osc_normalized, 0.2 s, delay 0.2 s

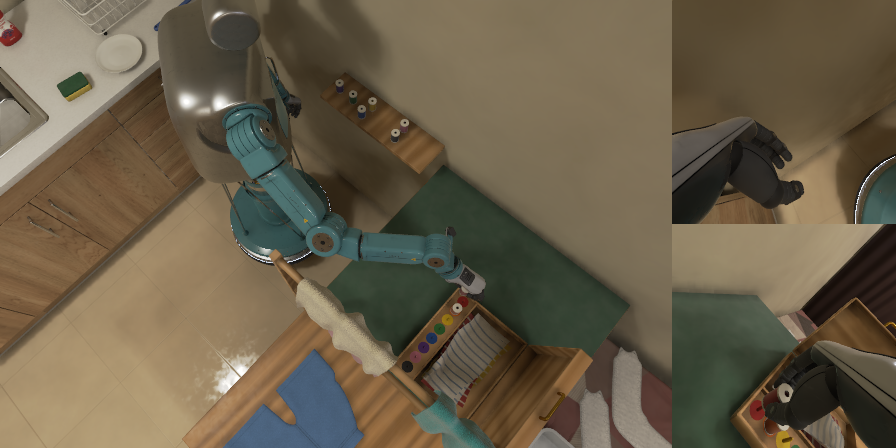R 517 -665 915, 5 -5 -100, 67 -74 7, 20, tips 15 27 125, 21 62 126, 4 62 125. L 163 293 513, -26 -21 -94, -72 -60 34, 30, tips 15 -24 124, 21 -69 125, 4 -69 125. Base. Camera 161 -876 2226, 4 35 -94, 97 -25 -6

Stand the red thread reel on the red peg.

[0.000, -0.008, -0.008, 0.000, 0.000, 0.000, 0.89, 0.000, 0.000, 0.000, 0.000, 0.000, 0.000, 0.000, 0.000, 0.000, 0.000, 0.000, 0.000, 0.000, 0.000, 0.000, 0.38, 0.000, 0.000, 0.000, 0.000, 0.000, 0.000, 0.000, 0.000, 0.000, 0.000, 0.000, 0.000]
